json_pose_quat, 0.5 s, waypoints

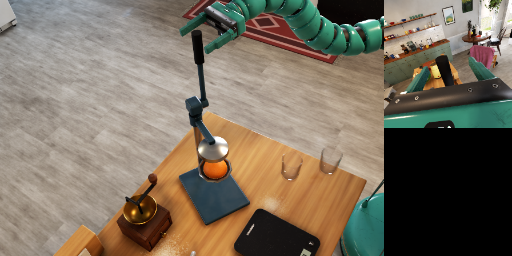R 919 -128 564, 88 45 -13, 45 -89 -1, 96. Camera 1017 683 1142, -5 -66 -75, -98 17 -9
{"arm": {"position": [0.919, -0.128, 0.564], "rotation": [0.157, -0.730, -0.172, -0.642], "gripper": 0.096}}

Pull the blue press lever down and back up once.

{"arm": {"position": [0.879, -0.150, 0.572], "rotation": [0.159, -0.727, -0.174, -0.645], "gripper": 0.110}}
